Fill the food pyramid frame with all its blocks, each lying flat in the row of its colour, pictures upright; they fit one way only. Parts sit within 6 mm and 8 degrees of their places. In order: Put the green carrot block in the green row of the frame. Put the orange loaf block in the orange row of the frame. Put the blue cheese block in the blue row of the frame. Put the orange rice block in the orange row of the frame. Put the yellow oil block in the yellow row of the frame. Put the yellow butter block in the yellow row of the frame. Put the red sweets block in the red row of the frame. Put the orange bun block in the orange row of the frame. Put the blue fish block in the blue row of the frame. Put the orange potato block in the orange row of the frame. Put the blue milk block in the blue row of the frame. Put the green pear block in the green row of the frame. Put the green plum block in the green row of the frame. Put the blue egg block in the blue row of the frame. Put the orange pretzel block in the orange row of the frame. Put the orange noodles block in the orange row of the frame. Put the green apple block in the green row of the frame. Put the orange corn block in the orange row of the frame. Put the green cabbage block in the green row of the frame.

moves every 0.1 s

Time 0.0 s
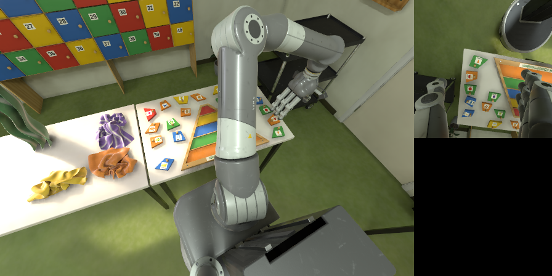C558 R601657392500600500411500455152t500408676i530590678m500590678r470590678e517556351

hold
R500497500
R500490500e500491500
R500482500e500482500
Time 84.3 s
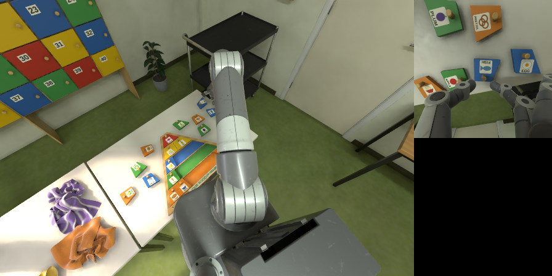C558 R513718447500600499454501589030t500473675i530623659m500525678r470619662e515590369

R501506500
Rr500503497
hold
hold
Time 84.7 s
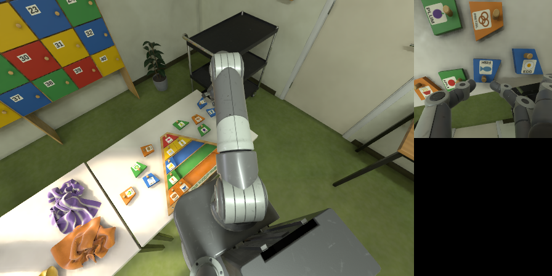C558 R513720448500600500453500588030t500473675i530623659m500525678r470624658e515591369

R499504501t500504500i500502498m500496500
R499509502
R499514501m500496501
R500514501t500504500m500496500
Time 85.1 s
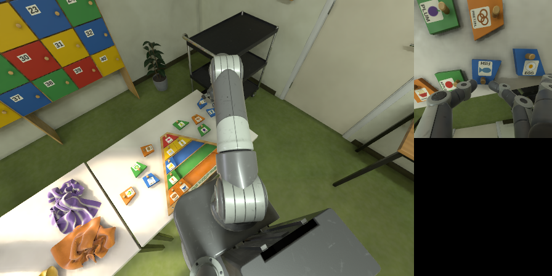C558 R513723448500600499453500588023t500476675i530622659m500522678r470624657e515594370

R500510501t500504500m500496500
R500506500m500495500
R500503500t500504500m500496500
Rt500504500m500496500
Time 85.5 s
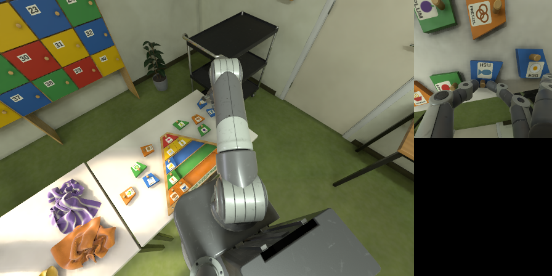C558 R513726448500600500453500588014t500480675i530622659m500517678r470624657e515597370

Rm500495500
Rt500504500m500495500
Rt500503499i500502498m500494498r500499501
Rt500511495i500499501m500482491r500494505
R500499500t500518491i500495504m500471484r500493506
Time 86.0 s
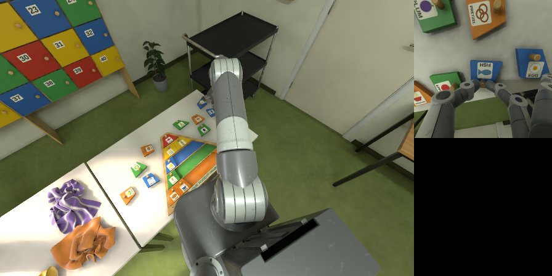C558 R513726448499600500453500588009t500482676i530622660m500514678r470624657e515597370

R500493500t500520490i500492506m500470483r500492506
R500485499t500520491i500491507m500469484r500492506
R497477496500498500500i500492506r500492506
R493473490500494500500i500492505r500492505
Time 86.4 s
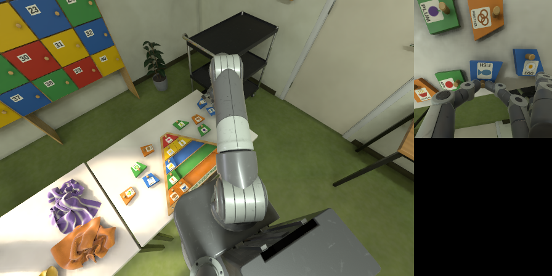C558 R513721448499600500452500588007t500483675i530612667m500513677r470613666e514591369

R485476478500486500500r500492505
R477482465500479500500i500496503r500492505
R471490456500474500500i500494504r500492505e488463483
R468497452499471500500i500495503r500492505e488469484
